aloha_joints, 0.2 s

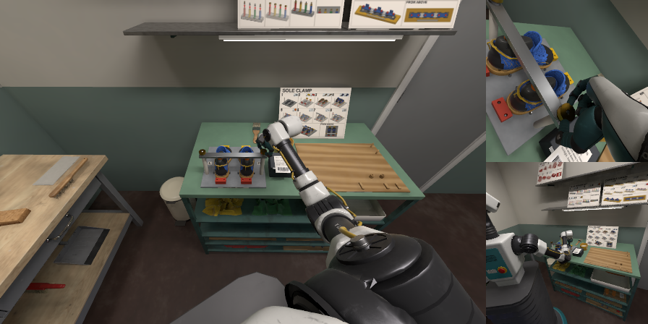R joints 24 33 88 34 -76 -1, 544 -436 155, 0 1 -100, 100 -1 0, 14, tips 17 27 107, 19 67 108, 7 44 70, -10 42 62, -21 41 55. Torso joints 455. Base. Head -30 45. Camera 61 -47 710, 61 -35 -71, -50 -87 0
[0.426, 0.583, 1.540, 0.587, -1.326, -0.011, 0.14, 0.017, 0.027, 0.107, 0.019, 0.067, 0.108, 0.007, 0.044, 0.070, -0.010, 0.042, 0.062, -0.021, 0.041, 0.055, 0.455, 0.000, 0.000, 0.000, -0.524, 0.785]

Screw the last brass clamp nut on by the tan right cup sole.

[0.430, 0.580, 1.538, 0.583, -1.330, -0.011, 0.15, 0.017, 0.025, 0.106, 0.017, 0.069, 0.107, 0.007, 0.044, 0.069, -0.010, 0.042, 0.062, -0.021, 0.041, 0.055, 0.455, 0.000, 0.000, 0.000, -0.522, 0.784]
